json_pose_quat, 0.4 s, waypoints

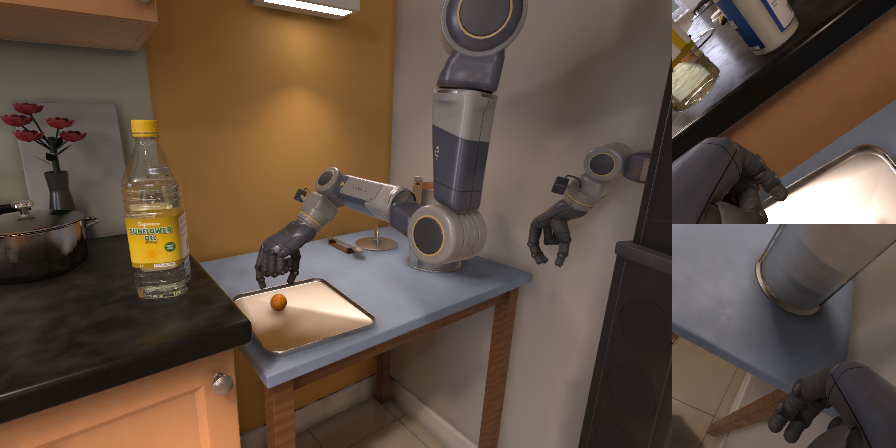R 258 -104 108, -16 -5 -99, 95 26 -17, 25, tips 15 26 124, 23 67 125, 6 67 125, -10 40 66, -21 39 59. L 320 499 73, 2 11 -99, 40 -91 -9, 32, tips 15 -14 124, 15 -79 126, 7 -44 74, -10 -40 66, -21 -39 60. Base. Camera -450 499 403, 95 -16 -26, -17 -99 0
{"right": {"position": [0.258, -0.104, 0.108], "rotation": [0.049, -0.604, -0.792, 0.069], "gripper": 0.025, "thumb": [0.015, 0.026, 0.124], "index": [0.023, 0.067, 0.125], "middle": [0.006, 0.067, 0.125], "ring": [-0.010, 0.040, 0.066], "little": [-0.021, 0.039, 0.059]}, "left": {"position": [0.320, 0.499, 0.073], "rotation": [0.052, -0.978, -0.202, -0.020], "gripper": 0.032, "thumb": [0.015, -0.014, 0.124], "index": [0.015, -0.079, 0.126], "middle": [0.007, -0.044, 0.074], "ring": [-0.010, -0.040, 0.066], "little": [-0.021, -0.039, 0.060]}, "base": [0.000, 0.000, 0.000]}

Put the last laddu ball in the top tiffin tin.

{"right": {"position": [0.258, -0.104, 0.107], "index": [0.023, 0.067, 0.126], "middle": [0.006, 0.068, 0.125], "ring": [-0.010, 0.041, 0.065]}, "left": {"position": [0.319, 0.499, 0.065], "rotation": [0.048, -0.976, -0.211, -0.014], "gripper": 0.033}}
